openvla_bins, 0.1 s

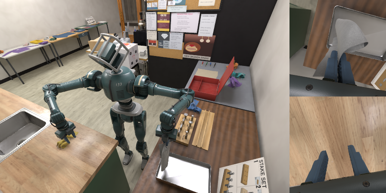R -511 295 966, 7 79 61, 46 -56 68, 40. L 123 272 807, 6 79 60, 94 17 -31, 4. Base. Camera 1005, -7 -79 -61

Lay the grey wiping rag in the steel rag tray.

128 128 128 128 128 128 93 127 131 131 128 128 128 1 128 128 128
